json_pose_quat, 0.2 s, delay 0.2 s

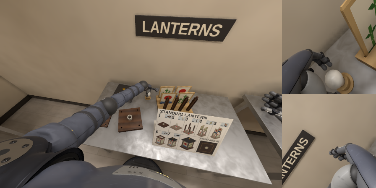R 410 -392 487, 66 75 -2, 75 -65 -8, 96, tips 15 -12 123, 21 106 124, 4 106 125, -13 107 122, -28 104 102. L 704 71 77, 0 0 -100, -99 16 0, 59, tips 15 -10 124, 24 -84 125, 6 -84 125, -10 -40 66, -21 -39 60. Base. Head 12 50. Camera 125 16 764, 62 13 -77, 21 -98 0
{"right": {"position": [0.410, -0.392, 0.487], "rotation": [0.317, -0.661, -0.268, -0.625], "gripper": 0.096, "thumb": [0.015, -0.012, 0.123], "index": [0.021, 0.106, 0.124], "middle": [0.004, 0.106, 0.125], "ring": [-0.013, 0.107, 0.122], "little": [-0.028, 0.104, 0.102]}, "left": {"position": [0.704, 0.071, 0.077], "rotation": [0.001, 0.650, -0.760, -0.001], "gripper": 0.059, "thumb": [0.015, -0.010, 0.124], "index": [0.024, -0.084, 0.125], "middle": [0.006, -0.084, 0.125], "ring": [-0.010, -0.040, 0.066], "little": [-0.021, -0.039, 0.060]}, "base": [0.000, 0.000, 0.000], "head": [0.211, 0.881]}

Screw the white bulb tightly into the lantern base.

{"right": {"position": [0.409, -0.392, 0.487]}, "left": {"position": [0.704, 0.072, 0.066], "rotation": [0.000, 0.650, -0.760, -0.001]}, "head": [0.209, 0.881]}
